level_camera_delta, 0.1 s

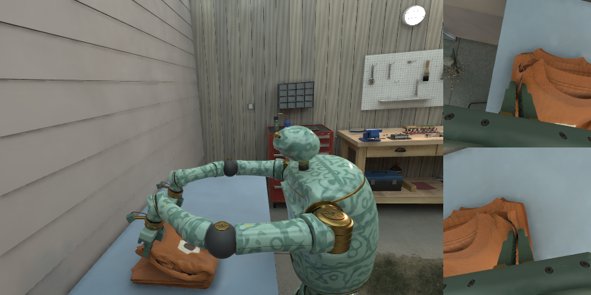R -292 580 979, -34 94 4, 15 1 99, 6. L -319 574 734, -35 94 2, 17 4 99, 7. Base. Camera 723, -2 25 97, 100 7 0

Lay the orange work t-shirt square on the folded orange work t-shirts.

R495508500500500500501 L495508501500500500501 B500500500
